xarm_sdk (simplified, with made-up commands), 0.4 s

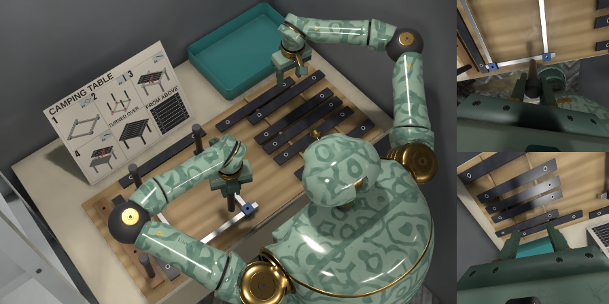R 531 -271 247, 0 0 -100, 15 99 0, 55. L 350 99 226, -1 0 -100, -42 -91 0, 25. Base. Camera -181 475 1557, 41 -29 -86, -62 -79 -3
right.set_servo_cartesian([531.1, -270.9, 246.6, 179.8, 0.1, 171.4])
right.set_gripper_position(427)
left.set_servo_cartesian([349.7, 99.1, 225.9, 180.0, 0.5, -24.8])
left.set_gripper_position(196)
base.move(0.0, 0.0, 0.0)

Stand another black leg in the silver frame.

right.set_servo_cartesian([530.9, -270.7, 246.6, 179.8, 0.1, 171.3])
left.set_servo_cartesian([333.4, 51.9, 225.6, 179.8, 0.4, -13.5])
left.set_gripper_position(121)
base.move(0.0, 0.1, 0.0)
